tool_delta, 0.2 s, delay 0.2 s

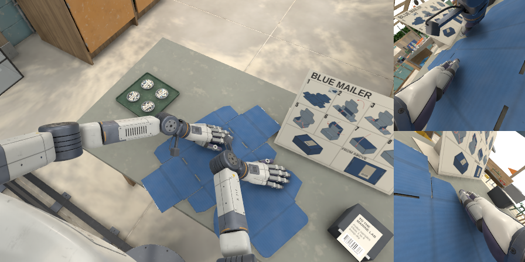R 218 909 343, 19 98 1, 98 -19 3, 32, tips 55 104 74, 27 145 95, 4 156 98, -18 146 96, -39 121 88. L 28 904 468, 17 98 1, -98 18 -9, 30, tips 55 -104 74, 27 -143 97, 4 -154 101, -17 -145 97, -39 -120 89. Base. Camera 1656, -1 86 52, 100 1 0

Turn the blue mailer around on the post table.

R503484517501504480488i500499501m500498502r501499501l499502497 L522536506500498490499t500500500i500500499m501501501r500501500l499497496 B500500500
